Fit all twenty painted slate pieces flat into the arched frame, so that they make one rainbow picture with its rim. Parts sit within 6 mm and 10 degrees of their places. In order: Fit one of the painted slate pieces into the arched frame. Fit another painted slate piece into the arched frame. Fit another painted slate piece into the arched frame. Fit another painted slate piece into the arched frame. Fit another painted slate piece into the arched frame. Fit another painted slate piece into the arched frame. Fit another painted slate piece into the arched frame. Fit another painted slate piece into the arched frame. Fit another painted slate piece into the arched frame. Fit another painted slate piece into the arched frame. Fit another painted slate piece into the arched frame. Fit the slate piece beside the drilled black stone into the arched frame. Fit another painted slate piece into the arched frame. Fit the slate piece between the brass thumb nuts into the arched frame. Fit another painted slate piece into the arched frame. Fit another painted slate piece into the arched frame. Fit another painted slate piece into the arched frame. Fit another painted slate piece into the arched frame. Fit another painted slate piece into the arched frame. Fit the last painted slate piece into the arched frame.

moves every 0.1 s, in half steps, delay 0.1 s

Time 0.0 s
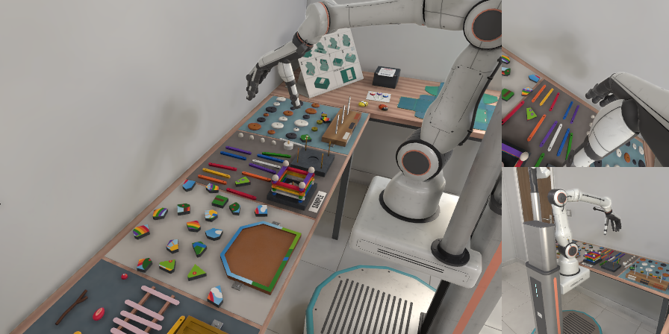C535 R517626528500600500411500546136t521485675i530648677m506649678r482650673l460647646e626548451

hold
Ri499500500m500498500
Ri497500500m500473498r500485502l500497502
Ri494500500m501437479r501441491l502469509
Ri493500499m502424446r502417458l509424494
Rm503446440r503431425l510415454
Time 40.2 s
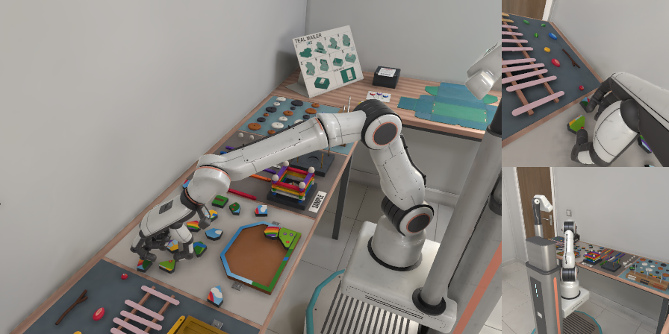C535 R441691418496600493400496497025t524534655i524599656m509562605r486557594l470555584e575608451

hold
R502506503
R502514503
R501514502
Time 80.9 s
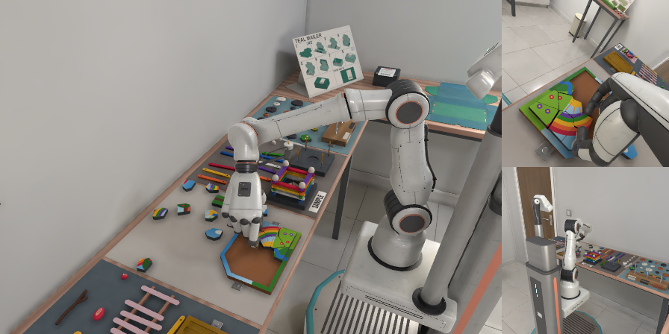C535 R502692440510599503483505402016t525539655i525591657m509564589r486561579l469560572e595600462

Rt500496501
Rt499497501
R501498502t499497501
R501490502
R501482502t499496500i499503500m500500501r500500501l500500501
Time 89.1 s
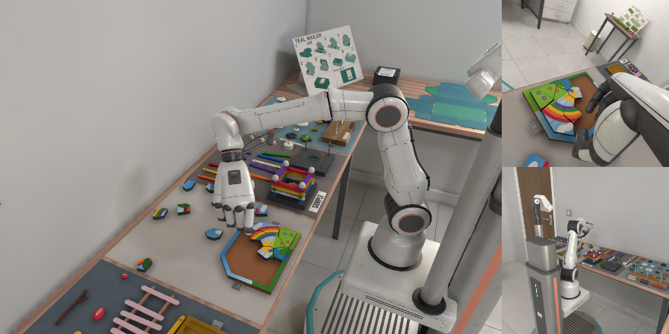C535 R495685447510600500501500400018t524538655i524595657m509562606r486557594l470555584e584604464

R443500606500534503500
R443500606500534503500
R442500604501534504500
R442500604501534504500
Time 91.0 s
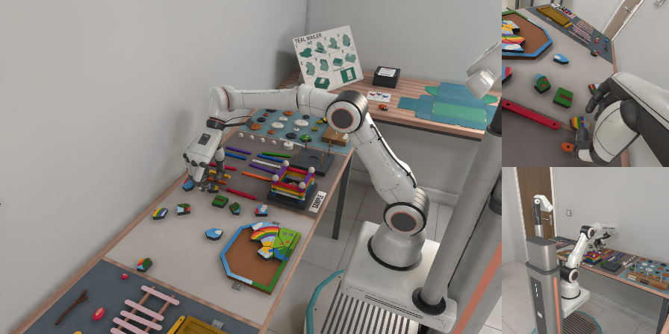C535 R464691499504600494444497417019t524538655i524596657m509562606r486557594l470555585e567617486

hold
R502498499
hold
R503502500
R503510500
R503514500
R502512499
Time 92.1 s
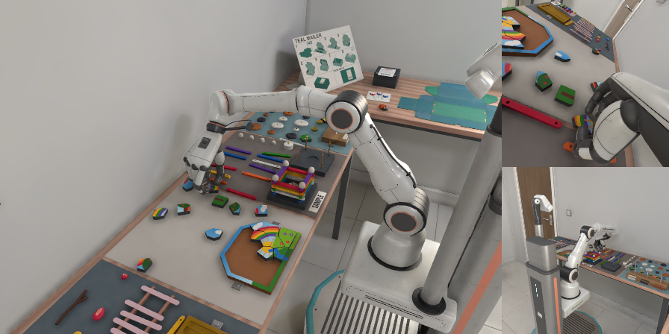C535 R465694499504600494444497417012t524543655i525592657m509562606r486557594l470555585e566617486

Rt500498499i500498499m500500499r500500499
Rt500502497i501494497m500500496r500500497l500500498
Rt500507496i501492496m500499495r500500496l501500496
Rt501509496i501492496m500500495r500500496
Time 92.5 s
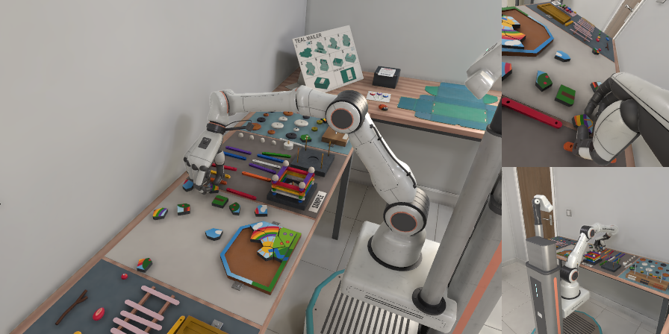C535 R465695499504600494444497417012t524542654i525589656m509562604r486557593l470556584e566617486

Rt502511496i502490496m500500495r500500496l501501496
R501492502m500500495r500500496l501501496
R501484502t501509497i501492497m500500496r500500496
R505478493t501506498i501495498m500500496r500501496l500501497
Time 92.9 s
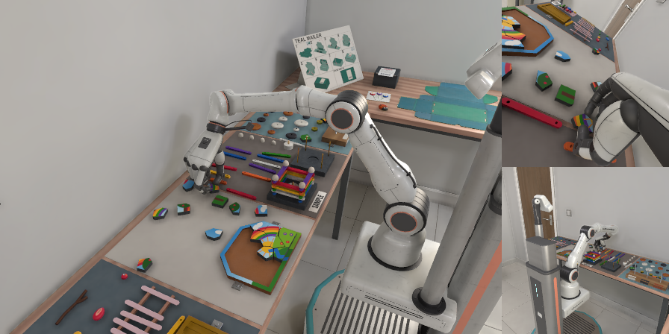C535 R464694499504600494444497417011t524542654i525589656m509561597r486557588l470556579e566617486

R511472481m500500496r499501496l500501497
R523468461498504501500m500500496r499501496l500501497
R537468437498512501500t501505498i500496498m500501497r499501497l500501497
R546474420497522500500i500495498m500502498r500502497
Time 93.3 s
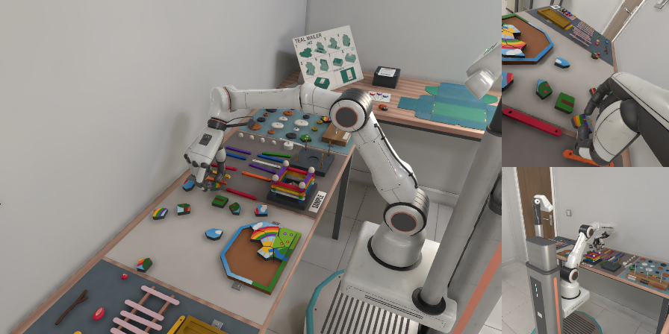C535 R467689495504600493443497418011t524542654i525589656m509561592r486558583l470558575e570613483

R550484415497534500500t501506498i501494498m500502498l500501498
R546492420498546501500t501508497i501493497r500502499
R541494432497552502500t501509497i502491496r499502499
R533496446497552502500t500507498i501493498
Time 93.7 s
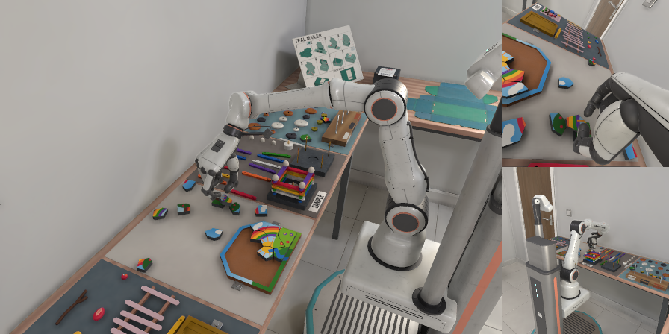C535 R476686477502600491425496435004t525548653i526583654m509564589r486559580l469559572e590602471

R528498458498548501500t499495503i499503503m500499508r500499506l501498506
R517498474500532500500t499499503i499500504m500498516r500497514l501496513
R507498492t499501503i499499503r500497513
Rt500505501
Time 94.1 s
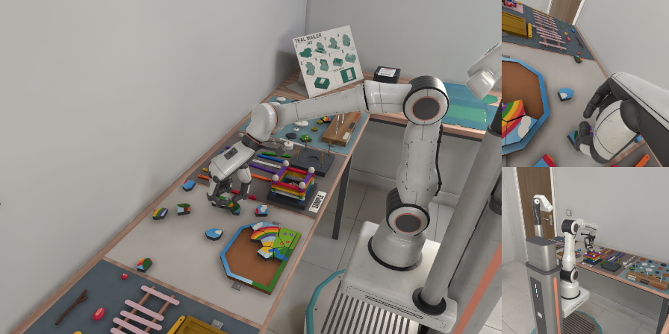C535 R481685467498599490407494463001t525549654i526582656m509562597r486558586l470556578e608598463

Rt500505500i501495500
R503498500500500500500t500505500i501495500
R503490500t500504500i501495500
R501480502t500497500i499505499
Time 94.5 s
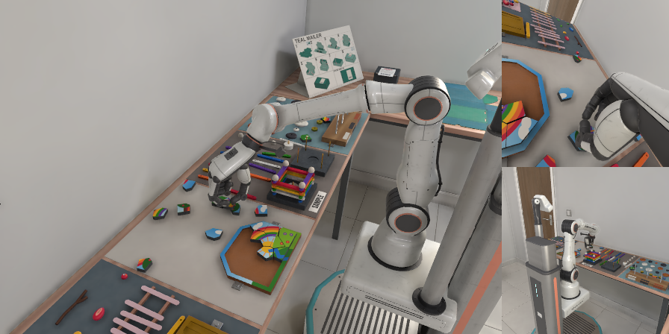C535 R482685467498600490407494464000t524555655i527576657m509561605r486557594l470555585e608598463

R501472502t500490500i498511499
R500472503t500485501i498514499
R496470511t499483502i498515500
R493468521t499488499i498514500
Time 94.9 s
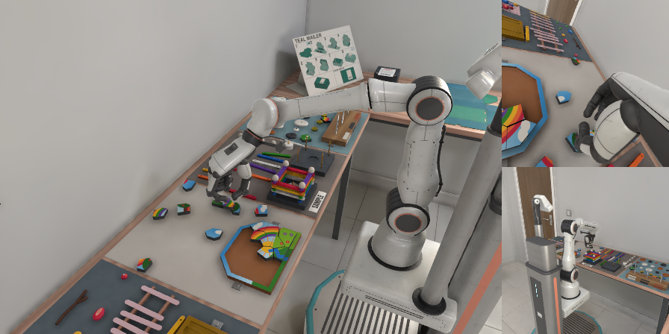C535 R481680467498600490407494464005t524547655i525586656m509562605r486557594l470555585e609598462

R492462529t499492499
R489456531
R491462527
R494470518
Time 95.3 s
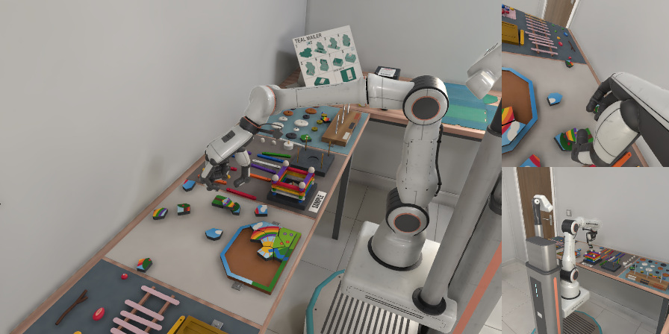C535 R479672473498600490407494464025t523534655i523599656m509562605r486557594l470555585e607598463

R499484508
hold
hold
R500502500500494500500
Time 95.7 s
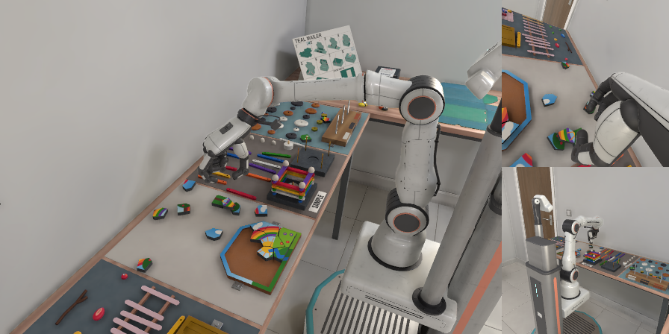C535 R478669475498600490407494464025t523534655i523600656m509562605r486557594l470555585e606598464

R500508500500484500500
R501520502500472500500
R502528503500462500500
R501536504502452499500
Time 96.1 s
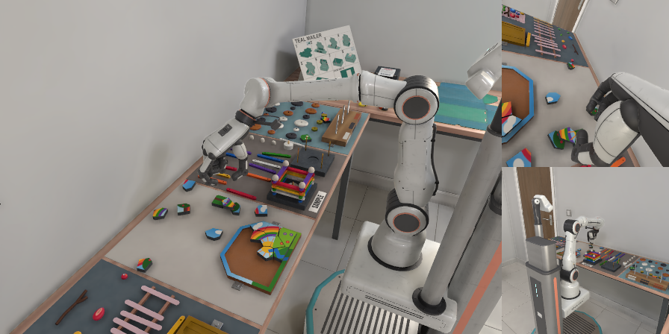C535 R478671475499600491412495453025t523534655i523600656m509562605r486557594l470555585e602599466

R500542503502444499500
R501544502502440499500
R501542502502440499500
R501538502500448497500
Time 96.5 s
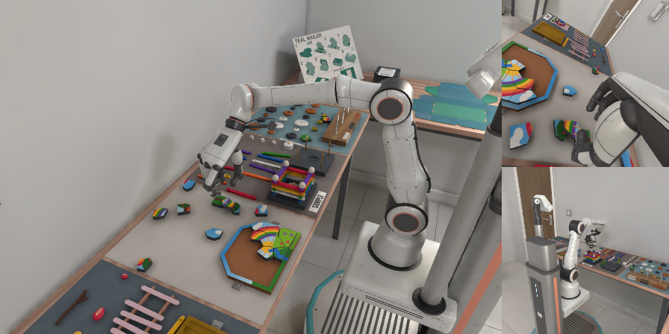C535 R478680476503600493438496422025t523534655i523600656m509562605r486557594l470555585e588603472

R501532502499456498500
R503522500499468498500
R502512499500482497500
R502504499502492499500
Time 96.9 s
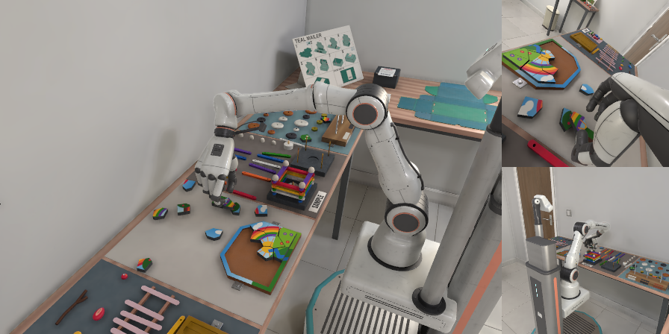C535 R479687476505600495467497406025t523534655i523600656m509562605r486557594l470555585e576608476

hold
hold
hold
hold
R501508502
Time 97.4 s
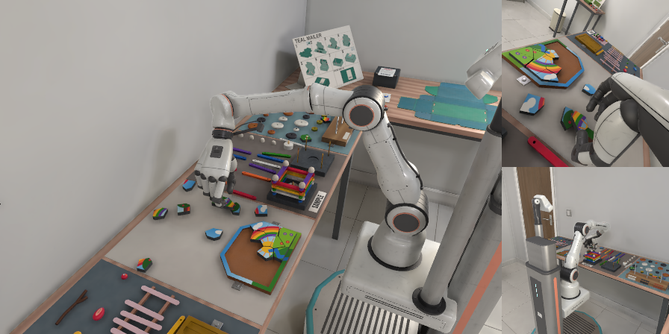C535 R479688476506600496471498404025t523534655i523600656m509562605r486557594l470555585e575609476

R501516502
R501516502
R501508502t501506500i500497500
R503502500t501508500i500495500
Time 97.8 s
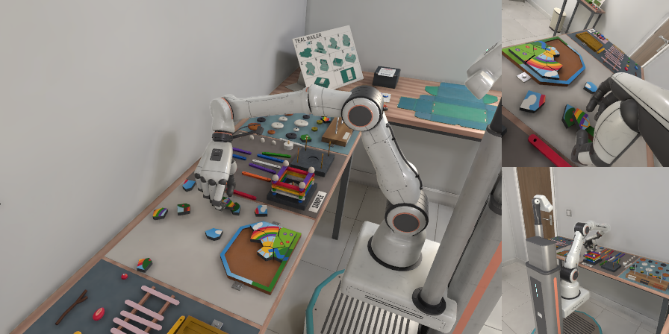C535 R478691476506600496471498404025t523534655i523600656m509562605r486557594l470555585e574610476

R503500500500498500500i501495500
Ri501495500
Rt500499499i501498499
Rt500503498i501494498m500500497r500501497l501501497
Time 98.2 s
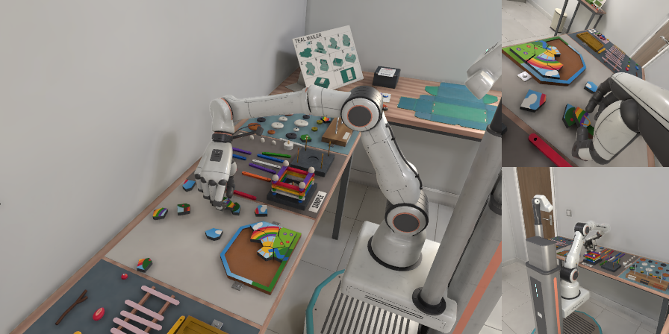C535 R478691477506600496471497404018t524539655i524596657m509562605r486557594l470555585e574610476

Rt500507496i501491496m500500495r500500496l501501496
Rt501509496i501491496r500500496
Rt501511496i501489496m500500495r500500496l501501496
Rm500500496r500500496
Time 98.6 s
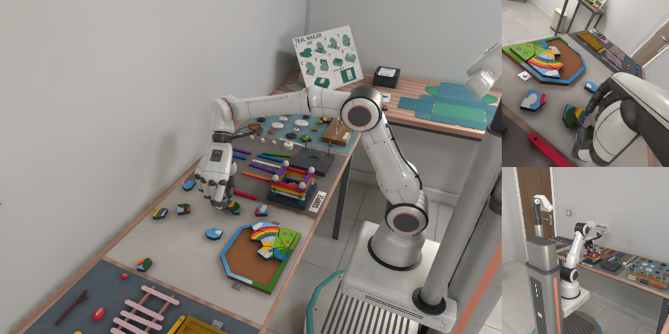C535 R478691477506600496471498404018t524538654i524595656m509562600r486557590l470556581e574610476

R502490499m500500496r500501496l501501497
R502480499498502501500m500500496r500501496l500501497
R505472496498510501500m500500496r500501496l500501497
R508472491500520500500m500500496r500501496l500501497
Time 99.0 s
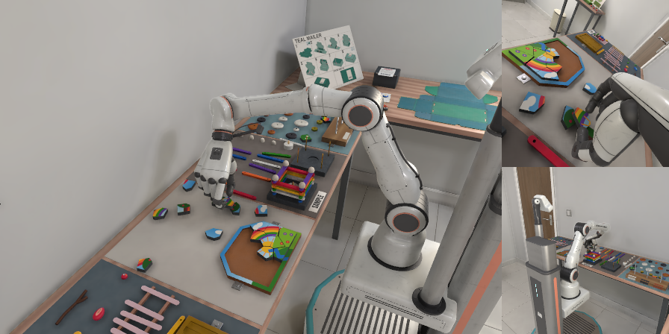C535 R478689476506600495470497405018t524538654i524595657m509562595r486558585l470558577e574610476

R512480483501534502500m500501496r500501496l500501497
R516488475501546502500
R519494472501554502500i502489496m500502498r499502498l500501498
R519498470501560502500
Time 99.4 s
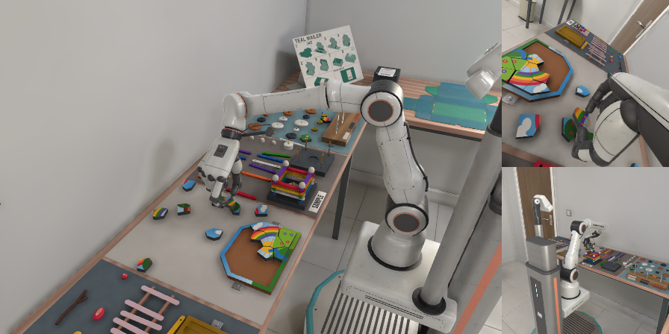C535 R481685472504600494444498417019t524538654i524595657m509563590r486559580l469559573e585604472

R520498467501560504500
R519496470501556504500
R519496472502552503500
R516498475503546500500
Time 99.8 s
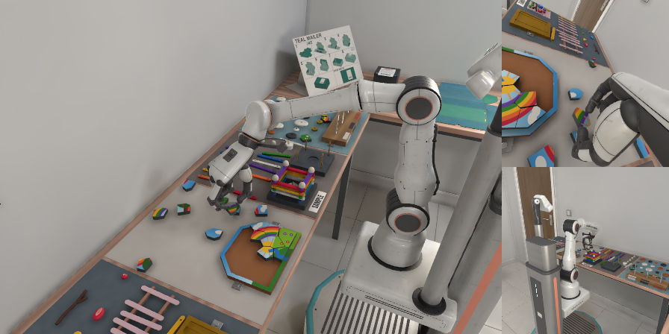C535 R484685465501600493414497449019t524538654i524595657m509564589r485560580l469560572e603599464

R513500477503542500500
R512500480501538502500
R514498482501534502500
R512498483503532500500
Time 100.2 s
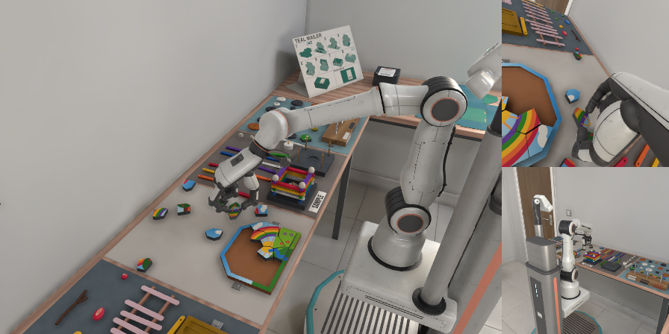C535 R486686461499600494403497478019t524538654i524595657m509564589r485560580l469560572e616598461

R509498483503530500500
R509498483501528502500
R510498484501528502500
R509498485503530500500
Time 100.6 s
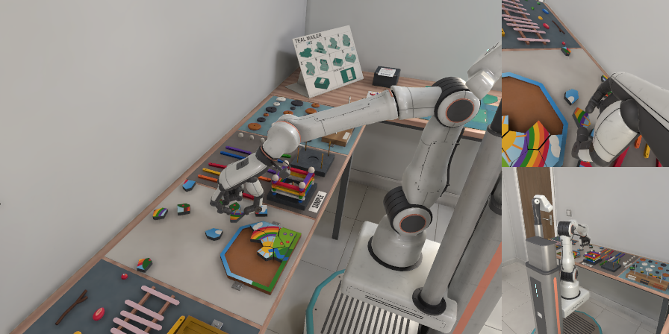C535 R488686457497600496400497500019t524538654i524595657m509564589r485560580l469560572e623598460

R509498485502530499500
R509498483502530499500
R509498483502532499500
R511500481502536499500
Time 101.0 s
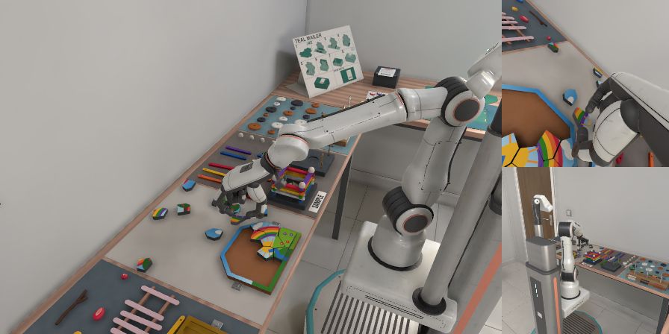C535 R490685453496600498403497523019t524538654i524595657m509564589r485560580l469560572e626598461

R511500479502540499500
R513500477502544499500
R513498474502550499500
R515500470503558498500
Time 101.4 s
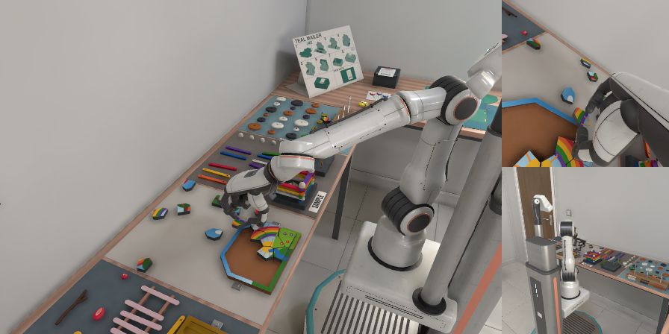C535 R492685449495600499415496552019t524538654i524595657m509564589r485560580l469560572e624598463

R517500464502564496500
R519502462502568496500
R519502462501570494500
R520502461501570494500
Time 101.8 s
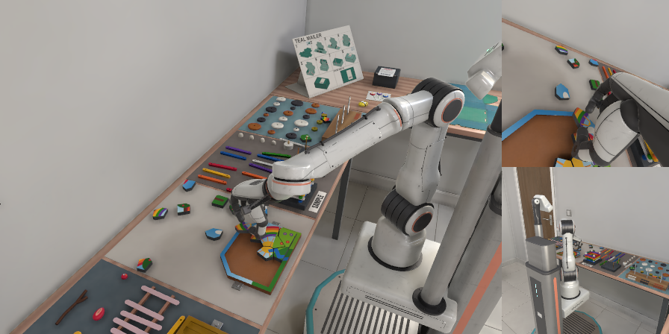C535 R495685441495600502449496586019t524538654i524595657m509564589r485560580l469560572e612598459

R519502462501568494500
R517502464499564493500
R516504469499558493500
R513504474498548494500
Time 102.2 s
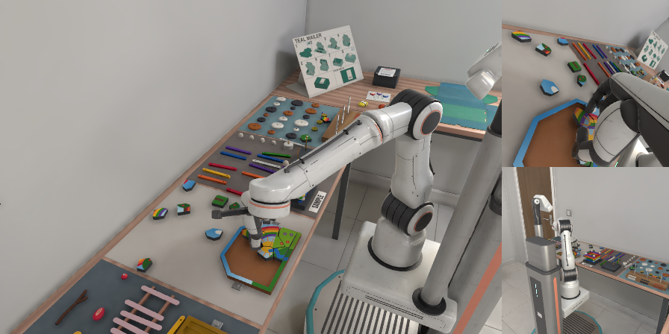C535 R499685433498600504496496600019t524538654i524595657m509564589r485560580l469560572e596601449

R511508481499534496500
R507512489499520496500
R505508496498510497500
R503502500
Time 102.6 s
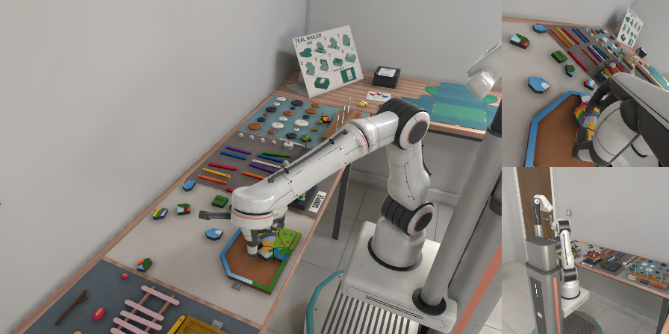C535 R501687430501600504519496598019t524538654i524595657m509564589r485560580l469560572e587604444

hold
hold
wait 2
Rt501510497i502489495r500501499
R502500503
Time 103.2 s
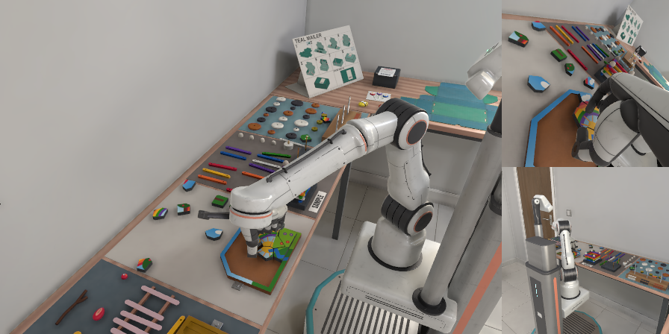C535 R501687430501600503519496598019t524538654i524595657m509564589r485560580l469560572e587604444

hold
R501498502
hold
hold
R501506502
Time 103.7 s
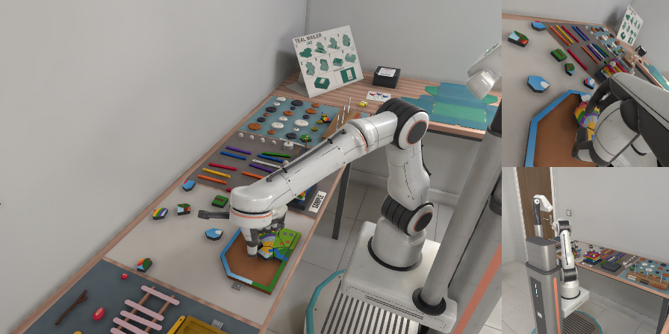C535 R501687430501600503519496598020t524538655i524595656m509564589r486561579l469560572e587604444

R501514502498498501500
R501516502
R502512503
R505508503
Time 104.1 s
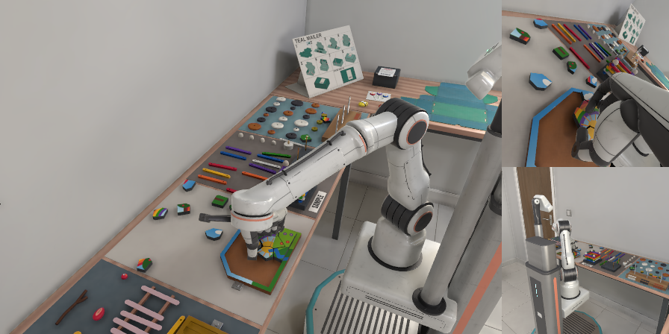C535 R501690430501600503519497598020t524538655i524595656m509564589r486561579l469560572e587604444

R508504504t501508498i501492497
R508502504t500503499i500497499
Rt500499500i500501500
Rt500498500i500502500
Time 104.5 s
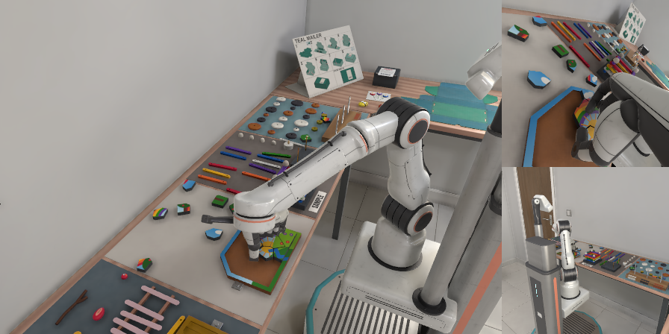C535 R502691431501600503518497598020t524538655i524594656m509564589r486561579l469560572e588604445

R501500502t500497500i500503500
Rt500497500i500503500
Rt500496500i500503500
Rt499497500
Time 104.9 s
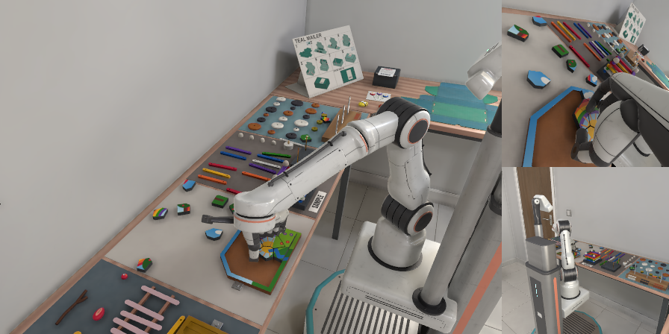C535 R502691431501600503519497598024t524535655i524597656m509564589r486561579l469560572e588604445

Rt499499500i499502500
R501498502
R501490502i499502500
R500480503t500498500i500503500m500499502r501499501l500499501
R493474511i500502500m500499507r501498506l500498505
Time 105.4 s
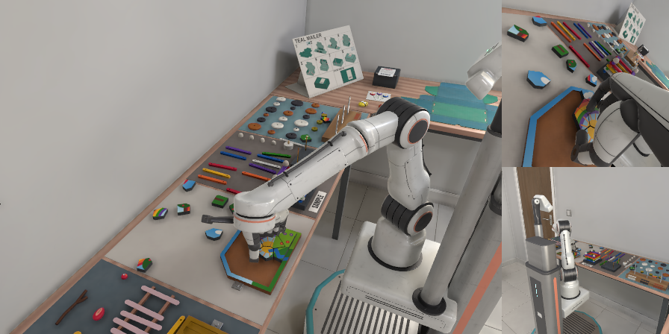C535 R502691431501600503519497598027t523533655i523600656m509564589r486561579l469560572e588604445

R483474524t500499500m500499508r500498505l500498504
R466480547501502502500m500500509r499498509l501498507
R451490567501504502500m500500508l501500505
R436498584500504503500m500499507r500500505l500501504
